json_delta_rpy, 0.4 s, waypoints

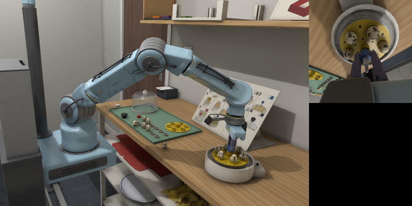R 496 -435 104, 0 1 -100, -57 -82 -1, 22. Base. Camera -208 -975 514, 53 80 -30, 84 -54 4

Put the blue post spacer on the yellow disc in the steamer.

{"arm": {"position": {"x": -0.7, "y": 0.7, "z": -5.0}, "rotation": {"roll": -0.1, "pitch": 0.0, "yaw": 0.1}, "grip": 0.51}, "base": {"forward": 0.0, "left": -0.2, "turn_left": 0.0}}
